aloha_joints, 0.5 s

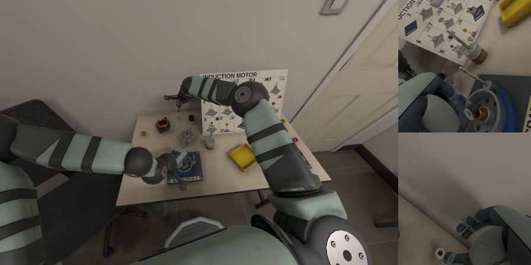R joints 111 5 45 57 36 -9 -10, 705 -72 82, 5 25 -97, 98 -18 1, 32, tips 13 17 104, 20 62 105, 5 61 105, -8 34 56. L joints 119 15 63 133 45 35 -19, 391 -29 52, 11 -8 -99, -77 63 -14, 0, tips 17 -37 68, 14 -40 105, 5 -37 63, -8 -34 56. Torso joints 634. Base. Head -16 51. Camera 128 -21 562, 61 -18 -78, -28 -96 0
[2.076, 0.267, 1.098, 2.324, 0.780, 0.615, -0.336, 0.00, 0.017, -0.037, 0.068, 0.014, -0.040, 0.105, 0.005, -0.037, 0.063, -0.008, -0.034, 0.056, 1.943, 0.087, 0.779, 0.991, 0.627, -0.160, -0.166, 0.39, 0.013, 0.017, 0.104, 0.020, 0.062, 0.105, 0.005, 0.061, 0.105, -0.008, 0.034, 0.056, 0.634, 0.000, 0.000, 0.000, -0.282, 0.885]

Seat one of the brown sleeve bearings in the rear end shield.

[2.046, 0.273, 1.100, 2.318, 0.785, 0.626, -0.356, 0.00, 0.017, -0.037, 0.068, 0.014, -0.041, 0.105, 0.005, -0.036, 0.063, -0.008, -0.034, 0.056, 1.942, 0.084, 0.779, 0.986, 0.627, -0.165, -0.167, 0.40, 0.013, 0.017, 0.105, 0.020, 0.062, 0.105, 0.005, 0.061, 0.105, -0.009, 0.034, 0.056, 0.633, 0.000, 0.000, 0.000, -0.282, 0.885]
